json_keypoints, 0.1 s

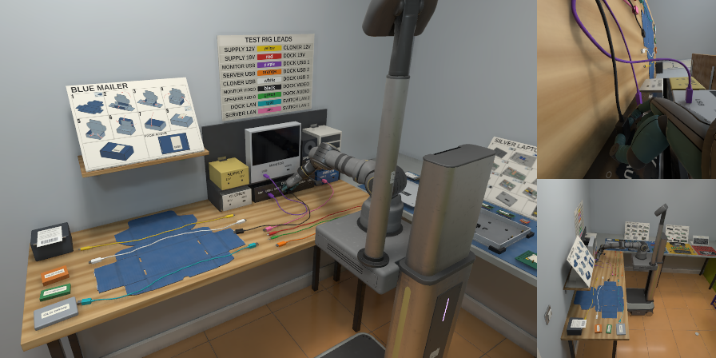R 651 -21 21, 57 2 -82, -3 100 0, 9, tips 17 24 90, 16 53 91, 5 38 53. Base. Camera -618 847 753, 79 -47 -40, -52 -86 -1
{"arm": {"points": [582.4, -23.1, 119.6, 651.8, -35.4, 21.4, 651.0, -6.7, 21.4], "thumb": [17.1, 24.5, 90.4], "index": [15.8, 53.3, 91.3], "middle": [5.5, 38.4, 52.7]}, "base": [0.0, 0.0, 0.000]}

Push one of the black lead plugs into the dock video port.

{"arm": {"points": [582.5, -23.2, 119.3, 652.1, -31.2, 21.4, 651.5, -11.2, 21.4], "thumb": [16.1, 40.5, 82.4], "index": [17.8, 37.3, 82.3], "middle": [5.5, 38.3, 52.8]}, "base": [0.2, 0.1, 0.000]}
